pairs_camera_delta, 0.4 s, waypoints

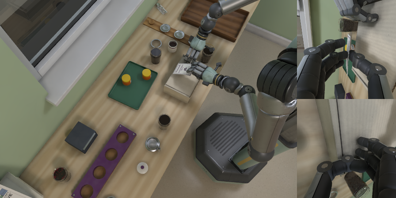R 244 -227 1425, -30 73 61, -40 49 -78, 0, tips 0 21 109, 23 29 146, 0 25 146, -23 23 146. L 233 -156 1310, -72 -38 59, 34 55 77, 0, tips 0 10 145, 23 -11 146, 0 -3 143, -23 -11 147. Base. Camera 1288, 0 -42 -91

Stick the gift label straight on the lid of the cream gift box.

R: position x=+0 y=+2 z=+1 rotation rx=+0.1 ry=+0.3 rz=-0.2 thumb thumb_x=+0 thumb_y=+0 thumb_z=-1 index index_x=+0 index_y=-1 index_z=+0 middle middle_x=+0 middle_y=+0 middle_z=+1 ring ring_x=+0 ring_y=+1 ring_z=+0 | L: position x=+10 y=+15 z=+22 rotation rx=+1.4 ry=-1.5 rz=+3.3 thumb thumb_x=+0 thumb_y=-7 thumb_z=-2 index index_x=+0 index_y=+0 index_z=+0 middle middle_x=+0 middle_y=+10 middle_z=-5 ring ring_x=+0 ring_y=+0 ring_z=+0 | base forward=+0 left=+0 turn_left=+0.0
